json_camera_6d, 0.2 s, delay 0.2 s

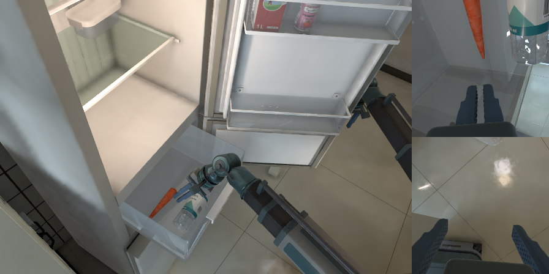R 600 -51 1332, -7 63 77, 99 -6 13, 80. L -93 204 1003, -65 52 56, 65 76 4, 7. Camera 1086, 7 -63 -77
{"right": {"position": [0.600, -0.051, 1.332], "rotation": [-0.129, -0.773, 0.622, 0.989, -0.058, 0.133], "gripper": 0.080}, "left": {"position": [-0.093, 0.204, 1.003], "rotation": [0.406, -0.389, 0.827, 0.647, 0.761, 0.041], "gripper": 0.007}}

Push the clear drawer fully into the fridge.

{"right": {"position": [0.600, -0.051, 1.332], "rotation": [-0.129, -0.773, 0.621, 0.989, -0.058, 0.133], "gripper": 0.080}, "left": {"position": [-0.073, 0.185, 0.960], "rotation": [0.379, -0.250, 0.891, 0.404, 0.911, 0.084], "gripper": 0.000}}
